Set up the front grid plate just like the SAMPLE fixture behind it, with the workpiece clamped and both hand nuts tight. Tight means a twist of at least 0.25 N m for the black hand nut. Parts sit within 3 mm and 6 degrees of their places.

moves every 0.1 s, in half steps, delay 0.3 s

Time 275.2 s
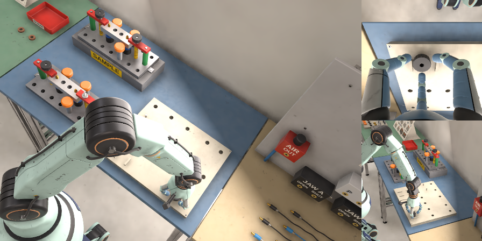C559 R540781334500600500459500591051t500467646i529517646m471517646e485651330

hold
Rt500504500i497498500m504497500
hold
Ri497498500
Rt500504500i497498500m504498500
Ri497498500m504498500
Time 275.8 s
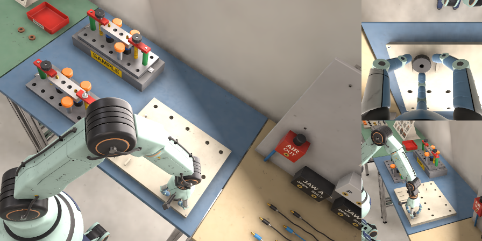C559 R540782334500600500459500591047t500469646i528516646m473516646e486651330

Rt500504500i497498500m504498500
Rt500504500i497498500m504498500
Ri501500500m504498500
Rt500504499i494496498m507496497
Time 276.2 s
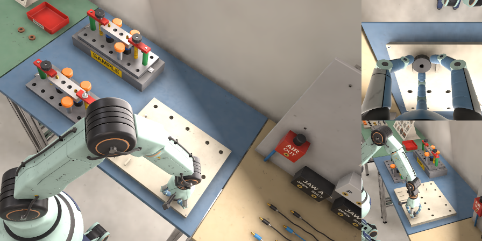C559 R540782334500600500459500591039t500473646i525514646m477513646e486651330

Rt500510496i486492494m514491493
R500498500t500513494i482490492m516490491
R500494500
R500486500m515490492
R500476500
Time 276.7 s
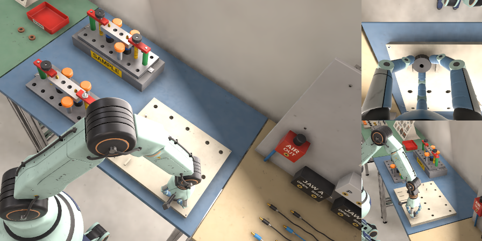C559 R540782334500600500459500591033t500475646i523513646m480512646e486651330

R499474498m516490492
R499480498t500513495i483490492
R500488500t500513494m516489491
Rt500514494i482490491m517489491
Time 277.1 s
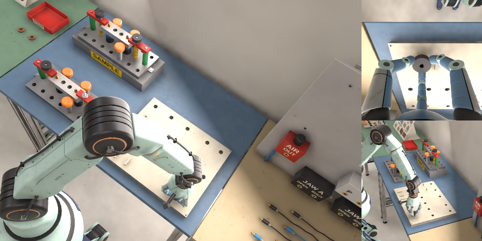C559 R540780334500600500459500591032t500476646i522513646m480512646e484650330

hold
Rm517488491
hold
R493492507500496500500
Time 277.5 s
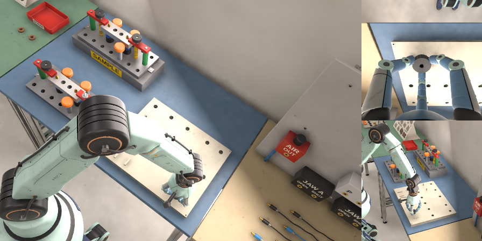C559 R540776334500600500459500591032t500476646i522513646m480512646e482648330

R478480521500488500500
R459470536500478500500
R445470551500472500500
R435472561500466500500
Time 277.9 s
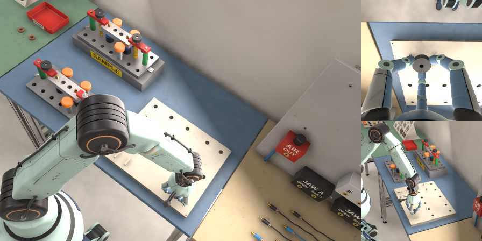C559 R539775335500600500456500590032t500476646i522513646m480512646e481648330

R432474563498464501500
R432478563500464503500
R430478564501464502500
R432478563501464502500
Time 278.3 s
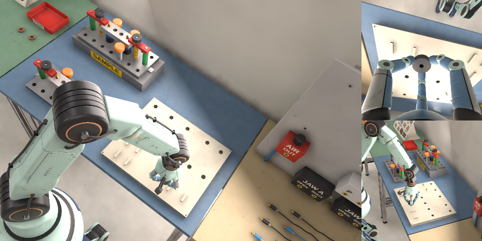C559 R527769346501600499437501578032t500476646i522513646m480512646e471642333

R432480563501464502500
R433480564501464502500
R431480566500464500500
R432480563500464500500
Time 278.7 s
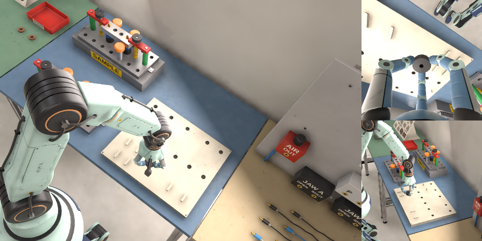C559 R512764360500600499419501558032t500476646i522513646m480512646e459637335

R430480564501464502500i483489492
R433478564501464502500
R433480564500464503500
R431478566500464503500
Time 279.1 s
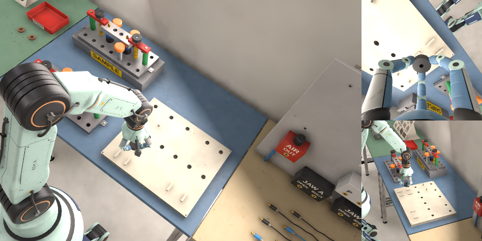C559 R497759374501600499406502534032t500476646i522513646m480512646e450635336

R431478566501464502500
R431480566501464502500
R433480564501464502500
R433480564501464502500
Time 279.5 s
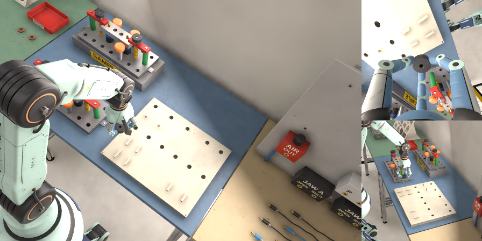C559 R484755387501600498401501511032t500476646i522512646m480511646e445634336

R431480566501464502500
R431482566501464502500
R431484566501464502500
R435486561501466502500
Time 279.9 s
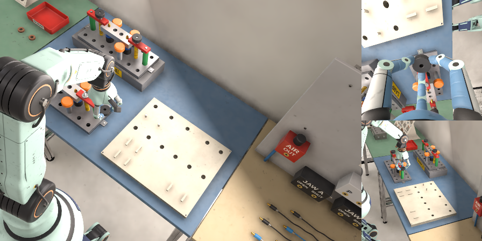C559 R468750403502600499402502480032t500476646i522512646m480511646e442634338

R444492552501470502500
R457498540501478502500
R476508524501486502500
R489510512
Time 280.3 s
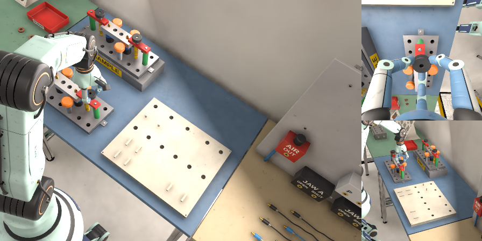C559 R455747415502600499409502458032t500476646i522512646m480511646e440635344

R496506505
R498500501
hold
Rt500515493i483488491m516488491
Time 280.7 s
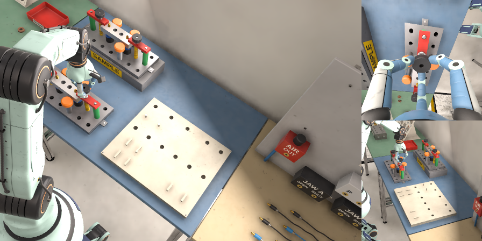C559 R448748421502600500415501447032t500476646i522512646m480511646e439637349

hold
R498502501499498498500
R497510500
R497518500499500498500
R500520500
R501516502
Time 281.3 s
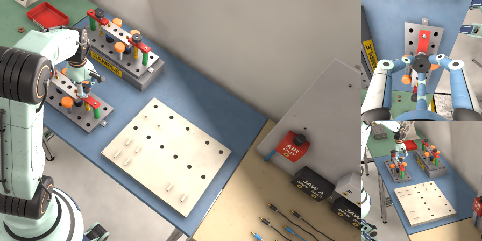C559 R448748421502600500415502447032t500475646i522512646m480511646e439637349

R502512499
R500512500
R500512500
R500508500
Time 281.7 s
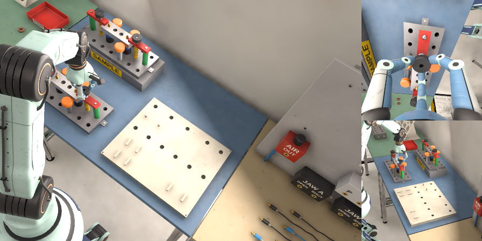C559 R448753421503600499415502447032t500475646i522512646m480511646e439638351

R500504500
R500502500
hold
hold
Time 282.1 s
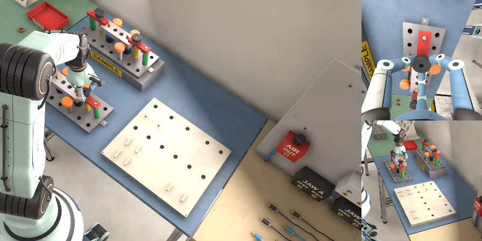C559 R448755421503600499415502447032t500475646i522512646m480511646e439638352

R501500502500532500500
R501500502500568500500
R503500500500590500500
R503500500500604500500
R503500500500610500500
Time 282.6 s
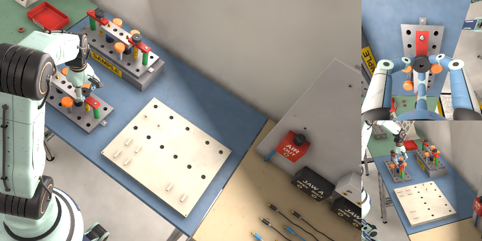C559 R448755421502600499408502462032t500475646i522512646m481512646e439639353

R504500499500612500500
R504500499500612500500m515487491
R504500499500610500500
R503500498500610500500
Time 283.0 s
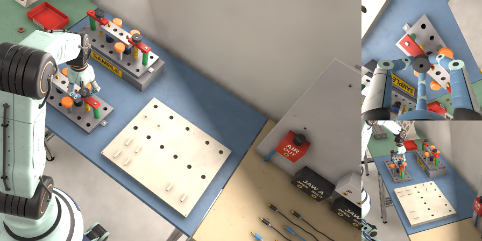C559 R448755421501600498408502538032t500476646i522512646m481512646e439639353

R505500497500612500500
R505500497500612500500
R504500495500614500500
R502500496500610500500i482489491m514486492
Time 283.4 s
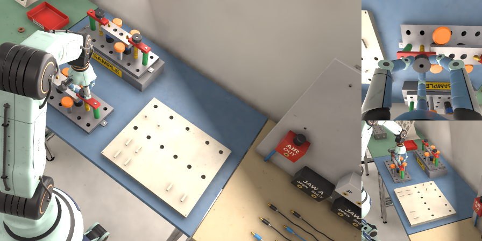C559 R448755421499600498466502594032t500476646i522512646m481512646e440639353

R501500494500612500500
R501500494500612500500
R501500494500610500500
R499500496500612500500
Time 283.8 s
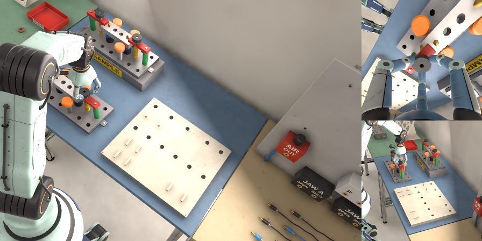C559 R449755421498600499548502588032t500476646i523512646m481512645e440639353

R498500494500612500500
R497500495500610500500
R498500497500612500500
R498500497500612500500i481491491m513486492
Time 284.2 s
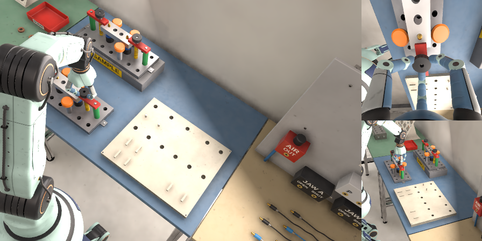C559 R448755420498600501597502523032t500475646i523511646m481511646e440638352

R496500498500614500500
R496500498500612500500
R497500500500608500500
R497500500500590500500
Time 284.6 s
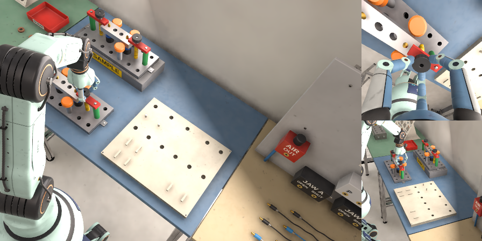C559 R448755420500600502582502443032t500475646i522512646m481511646e440638351

R497500500500570500500
R497500500500538500500
R497500500499512498500
hold
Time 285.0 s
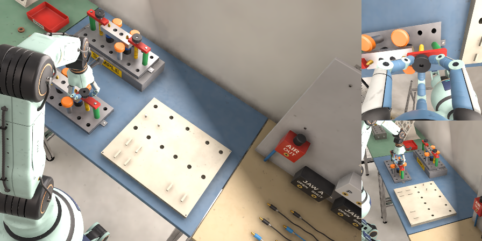C559 R448755420501600502523502403032t500475646i522512646m480511646e439638351

hold
Rt500512495i486492494m511490494
Rt500504498i495497498m504496498
Rt500499500i501501500m499500500
Rt500497500i502502500m497502500
Rt500496500i503502500m496502500
hold
